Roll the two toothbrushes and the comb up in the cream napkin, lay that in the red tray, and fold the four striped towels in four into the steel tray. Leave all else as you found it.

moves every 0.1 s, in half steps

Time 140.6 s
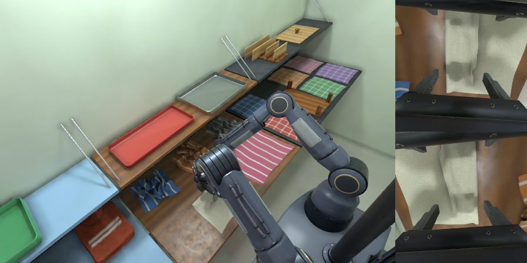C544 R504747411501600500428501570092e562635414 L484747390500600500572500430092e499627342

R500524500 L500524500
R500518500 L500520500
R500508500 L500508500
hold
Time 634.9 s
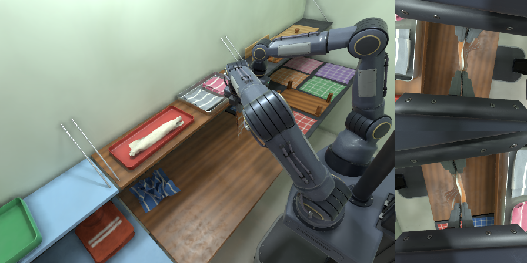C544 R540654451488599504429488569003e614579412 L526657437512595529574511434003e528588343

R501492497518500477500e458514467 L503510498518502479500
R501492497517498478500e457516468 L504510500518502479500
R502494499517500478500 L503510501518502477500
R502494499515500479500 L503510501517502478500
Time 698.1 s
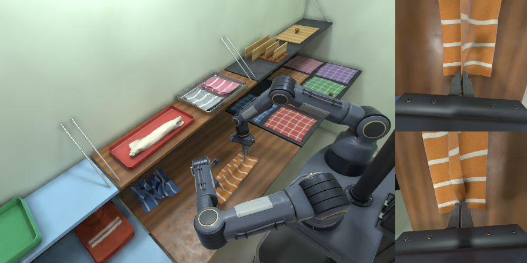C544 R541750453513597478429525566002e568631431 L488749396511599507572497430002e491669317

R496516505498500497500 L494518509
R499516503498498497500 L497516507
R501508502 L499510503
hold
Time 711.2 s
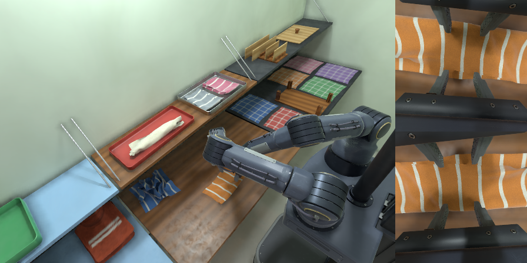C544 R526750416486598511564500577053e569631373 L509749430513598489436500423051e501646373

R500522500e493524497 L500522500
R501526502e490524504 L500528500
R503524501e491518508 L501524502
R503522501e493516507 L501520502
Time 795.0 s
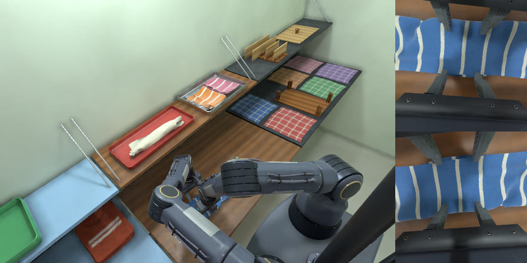C544 R483752372491599512579500562056e512627330 L469752391513598484422500438056e457657331

R502510499 L502510499
R502522499 L502522499
R503526501 L502526499
R501520502 L500520500
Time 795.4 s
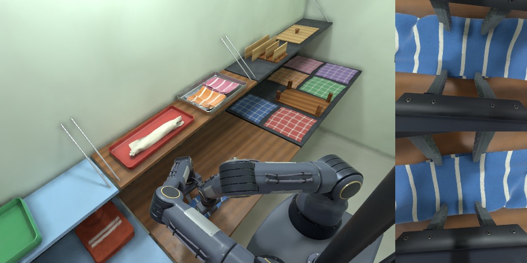C544 R483755372491599512579500562056e511630332 L469755391513598484422500438056e457660332

R502512499500500500497 L502512499
R502508499500500500496 L502508499
R502504499500500500508 L502504499500500500497
hold
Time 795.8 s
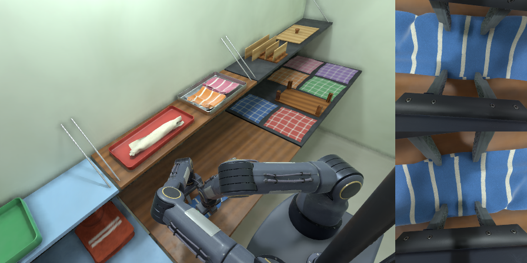C544 R483757372490599512579500562052e510631333 L468757391513598484422500438056e458661332

hold
L502504499500500500508
hold
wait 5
R503504501500500500495 L502504499500500500495
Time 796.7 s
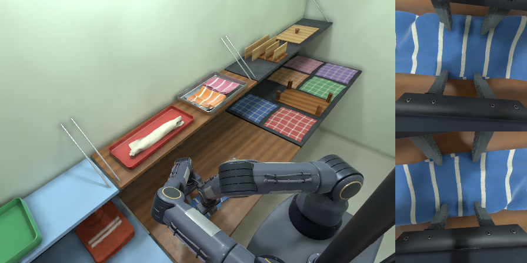C544 R483757372490599512579500562053e510631333 L468757391513598484422500438054e458661332

hold
hold
hold
R503504498500500500495 L502504499500500500494
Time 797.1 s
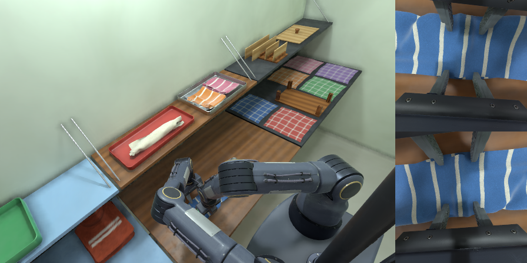C544 R483757372490599512579500562048e510631333 L468757391513598484422500438049e458661332

hold
R503504498500500500497
hold
R503504501500498500497 L503504498500500500494
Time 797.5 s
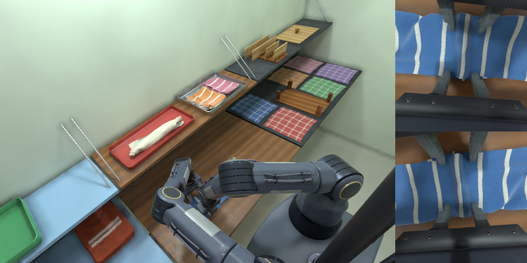C544 R483757372490599512579500561041e510631333 L468757391513598484422500438043e458661332

hold
R503504501500500500497
hold
R503504498502500499497 L503504498498502501495
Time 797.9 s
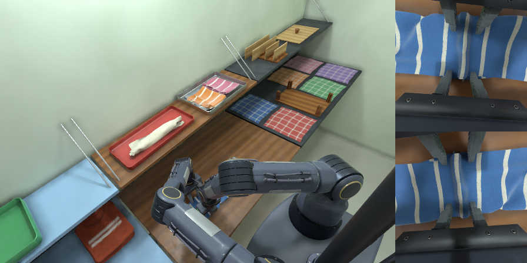C544 R483757372490599512579500562036e510631333 L468757391513598484422500438037e458661332

hold
R504504500500500500497 L502504499500500500500
R504504500500500500490
R504504500500500500497 L503504498500500500494
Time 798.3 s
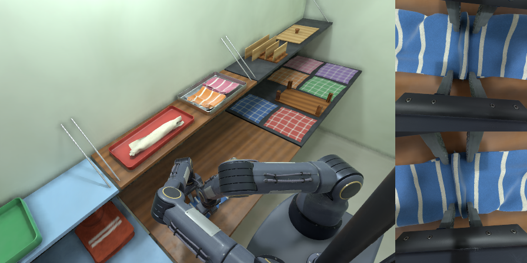C544 R483757372490599513579500562023e510631333 L468757391513598484422500438032e458661332

hold
hold
hold
R503504501500500500497 L501504497500500500495
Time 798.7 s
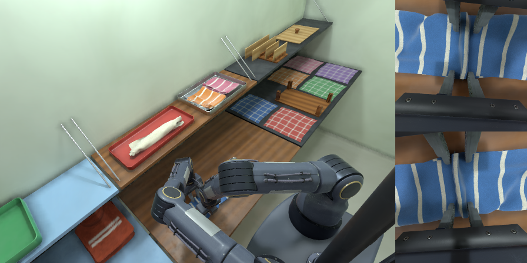C544 R483757372490599513579500562027e510631333 L468757391513598484422500438027e458661332

hold
hold
hold
hold
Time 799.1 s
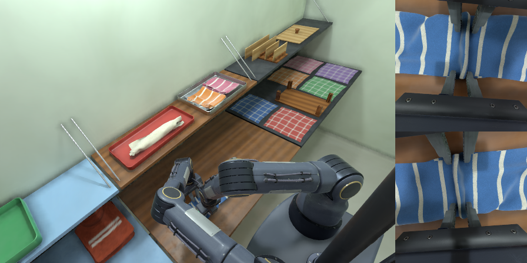C544 R483757372490599512579500562020e510631333 L468757391513598484422501438022e458661332

hold
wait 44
R504504500500500500495 L502504499498500501494
hold
hold
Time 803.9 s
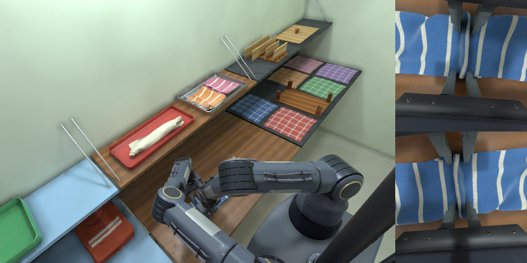C544 R483757372490599512579500562020e510631333 L469757391513598484421500438016e458661333

hold
hold
hold
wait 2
R502504499499500498495 L501504497500500500494
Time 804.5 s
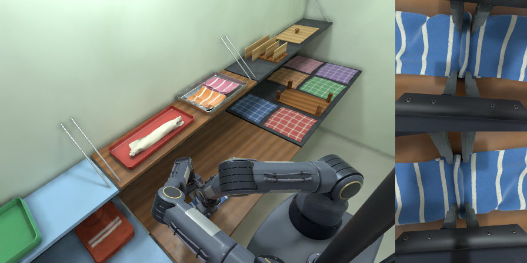C544 R483757372490599512579500562012e510631333 L469757391513598484421500438016e458661333

hold
hold
hold
hold
hold
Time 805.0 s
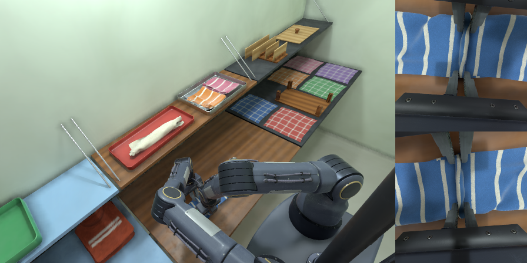C544 R483757372490599512579500562012e510631333 L468757391514598484421501438011e458661332

R504504500500500500495 L502504496499500503496
hold
hold
R503504501502500499504
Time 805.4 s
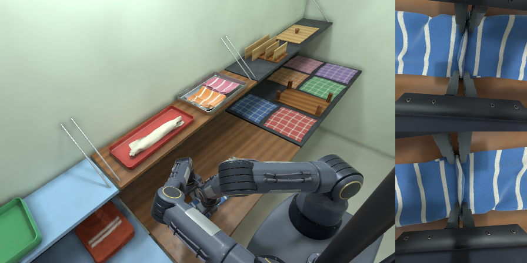C544 R483757372490599512579500562006e510631333 L469757391513598484421500438009e458661332

R502504499500500500497 L501504497500500500497
L501504497500500500497
R502504499500500500500 L501504497500500500497
hold
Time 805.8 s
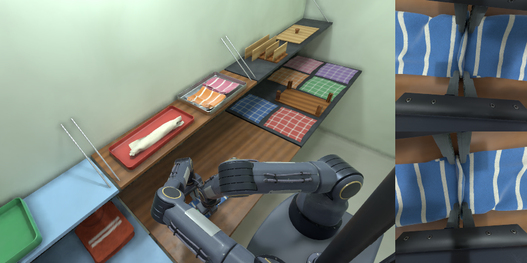C544 R483757373491599512579500562003e510631333 L469757391513598484421501438009e458661332

L501504497498500501497
hold
hold
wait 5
R503498498 L501498497e497506495
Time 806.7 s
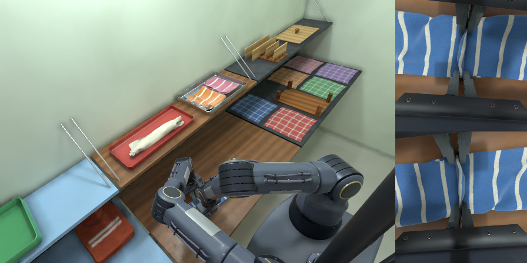C544 R483757373491599513579500562003e510631332 L469757391513598484421500438008e458661332

R503492498500498500500 L502492496500498500500
R503486498 L502484496
R505482497 L503480498501498502500
R505480497500498500500 L505480497
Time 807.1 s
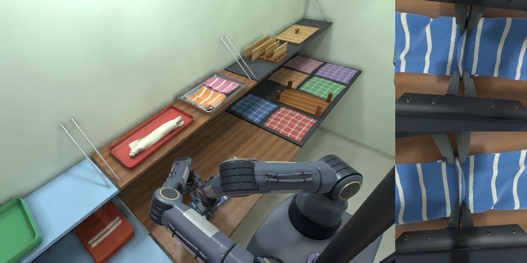C544 R483755372491599512578500562003e511629332 L468755390513598484422500437008e456660331

R503480498 L505480497501498502500
R504478500500496500500 L503476498
R506478499501496502500 L503476498501496502500
R506476499501496502500 L504476495501494502500
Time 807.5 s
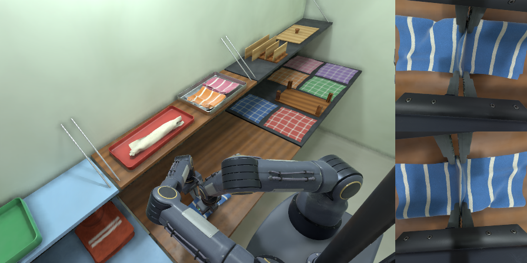C544 R484751372490599512577500564003e513625332 L469751390512598485423500436008e455656330

R508474497501496502500 L506476494501494502500
R508474497500494500500 L503474493
R508472497500494500500 L504472495501496502500
R508472497503496501500e510482486 L506470494501494502500
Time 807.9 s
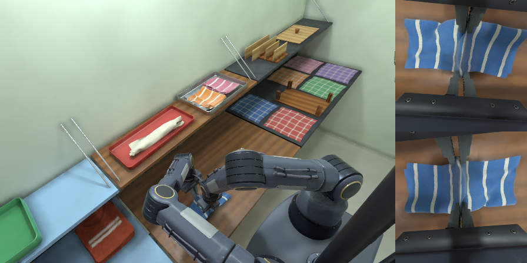C544 R485745372489599512574500567003e515620332 L470745389512598486425500433008e454651328

R508472497503496501500e512482485 L506472494
R505482497e506490491 L504480495502496499500
R503492498e503496501
R502498499e500500500 L502498499500500500500
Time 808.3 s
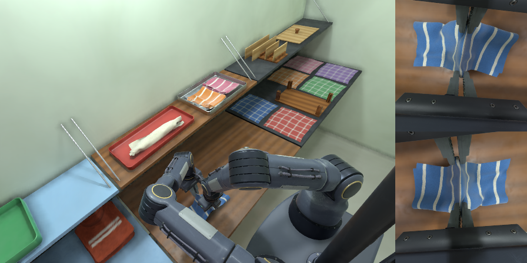C544 R486742371489598513573499568003e517617330 L470742388512598488427500431008e453648326

Re498502501
hold
hold
R508486497498494501500 L505486497500494500500
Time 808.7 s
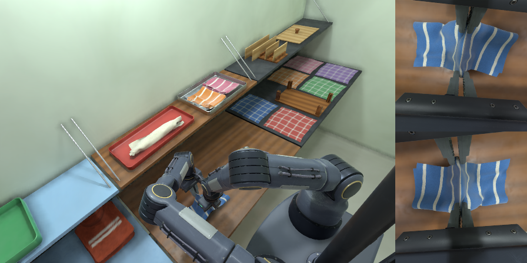C544 R486742371489598513573499568003e517617330 L470742388512598487427500432008e453648327

R516472495498488501500e516472507 L509472492500488500500
R520464494500486500500e521466503 L511464488500486500500
R521464496502484499500e523466502 L513462487500486500500
R521460499500484500500e523464507 L511460488500484500500
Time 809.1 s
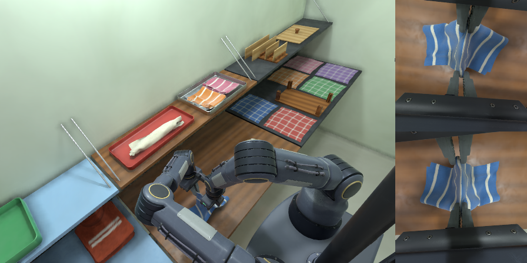C544 R489735370487598512566500575003e521610331 L472735386513598489433500425008e452642324

R519460500500484500500e526462507 L511460488500484500500
R520458502500480500500e528460515 L509458485500478500500
R523456502500472500500e533456522 L511454484500472500500
R525452506500468500500 L512452481500468500500
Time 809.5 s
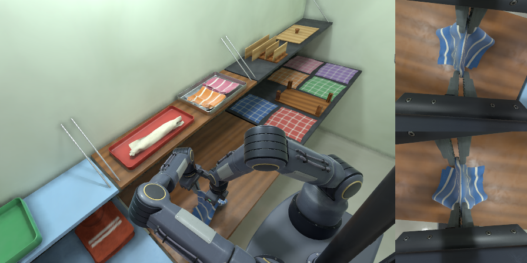C544 R493727371485598509554500584003e527602334 L474727383515599491446500416008e451635319

R523452507500468500500 L511452484500468500500
R521452508500468500500 L509452485500468500500
R521450511500468500500 L508450486500468500500e499466472
R515452512502470499500 L507450489500468500500e499470472
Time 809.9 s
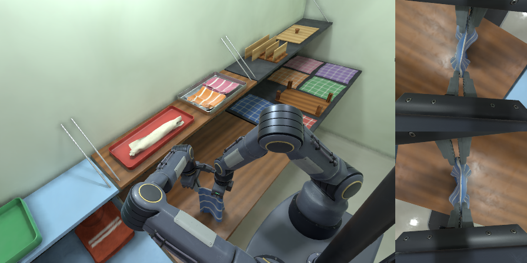C544 R497717372483598506533500594003e536592339 L475717380516599495467501406008e451626313

R513452513503470498500 L505450490502470499500e502466473
R508450514504470500500 L506450491502472499500e505464473
R508448516503472501500 L505450492503470501500
R506448517503472501500 L506448494503470501500
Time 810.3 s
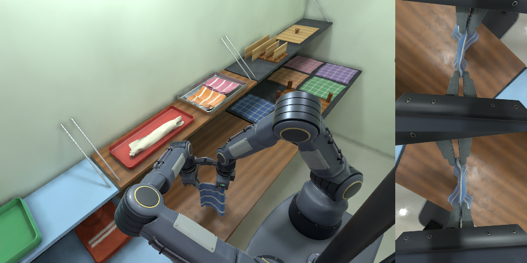C544 R499707375483598504513498599003e544586341 L476707378517599500488502401008e452619307

R504448518503472501500 L504448495503470501500
R502450518504472500500 L504448495503472498500
R502448518504472500500 L504448495504472500500
R500446519504470500500 L503446493503470501500
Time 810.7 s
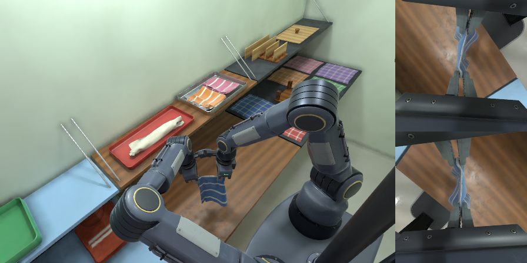C544 R499696379482598503492495600003e552582343 L476696377516598506509505401008e454611301

R501448521503472501500e530484514 L504448495503470501500
R499448522503472501500e528486515 L503446498502470499500
R498446520503472501500e528488515 L503446498504472500500
R497446521506472501500 L503444501506472501500
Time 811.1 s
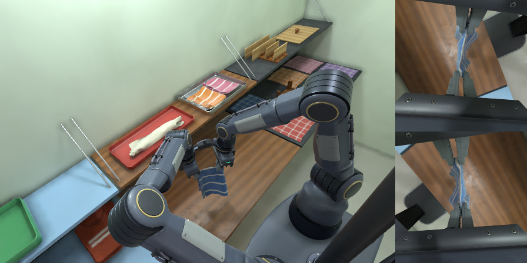C544 R499685384481598501472493596003e559579346 L477685377515598512530507405008e458603296

R497446521507474503500 L501446502505472504500
R493446523507476503500 L500446504505472504500
R490444525505476504500 L499444506507474503500
R488444526506476506500 L498442508508474505500
